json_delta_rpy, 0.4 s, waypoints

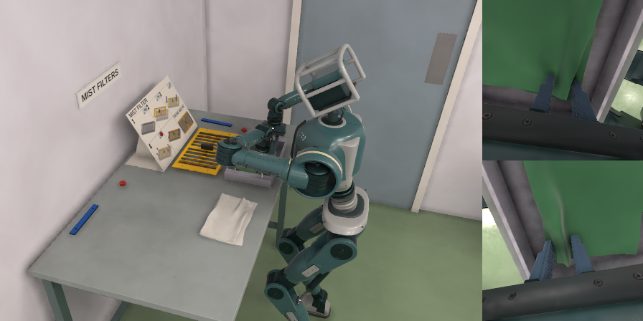R 299 -293 27, 1 12 -99, 100 -1 1, 26. L 300 -100 22, 0 -11 -99, -100 1 0, 26. Base. Camera -23 1451 1171, 21 -79 -57, -96 -27 2

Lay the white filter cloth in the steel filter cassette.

{"right": {"position": {"x": -20.1, "y": 0.5, "z": 14.7}, "rotation": {"roll": 0.1, "pitch": 0.2, "yaw": 0.5}, "grip": 0.25}, "left": {"position": {"x": -19.7, "y": -0.5, "z": 15.5}, "rotation": {"roll": 0.0, "pitch": 0.1, "yaw": 0.0}, "grip": 0.25}, "base": {"forward": -0.1, "left": -0.2, "turn_left": 0.0}}
